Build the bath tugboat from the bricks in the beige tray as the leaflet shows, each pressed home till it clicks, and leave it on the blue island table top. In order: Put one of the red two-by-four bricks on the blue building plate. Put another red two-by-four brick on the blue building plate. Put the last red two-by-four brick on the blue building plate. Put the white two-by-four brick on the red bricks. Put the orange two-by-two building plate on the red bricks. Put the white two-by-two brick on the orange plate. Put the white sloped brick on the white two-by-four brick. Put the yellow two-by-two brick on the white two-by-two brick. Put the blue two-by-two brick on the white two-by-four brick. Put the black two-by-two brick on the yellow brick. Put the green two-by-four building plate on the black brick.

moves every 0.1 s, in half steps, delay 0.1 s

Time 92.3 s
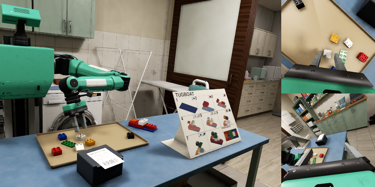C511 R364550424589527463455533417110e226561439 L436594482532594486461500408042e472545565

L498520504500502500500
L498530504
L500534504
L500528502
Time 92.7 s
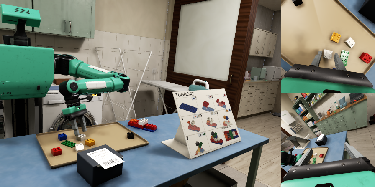C511 R364550424589527463455533417110e226561439 L436599482532594486460500408042e472547566

L500520502
hold
hold
L500498502500500500460
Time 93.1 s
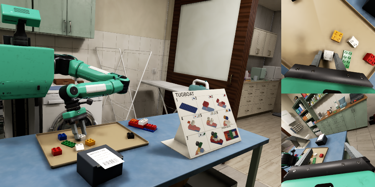C511 R364550424589527463455533417110e226561439 L436603482532594486460500408042e471549566

L500498502500500500460
L500498502500500500460
L498498502500500500490
L498496502500500500490
L500486502500500500490
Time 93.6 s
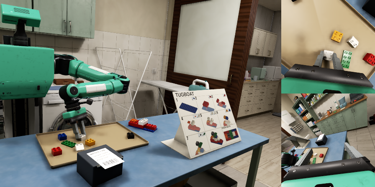C511 R364550424589527463455533417110e226561439 L436603482532594487460500408030e471549566

L502472502
L509452509
L519440521
L543454543
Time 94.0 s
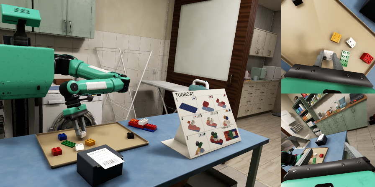C511 R364550424589527463455533417110e226561439 L437597483532594487460500408030e472547567

L566476562500502500500e521474585
L577488571
L577490573
L575494573500502500500
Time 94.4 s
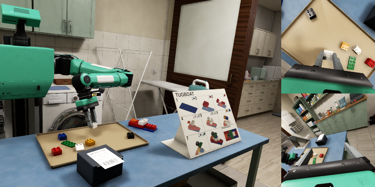C511 R364550424589527463455533417110e226561439 L449590494531594486459500409030e476541583

L575494571
L575492569500502500500
L575490569
L577492571
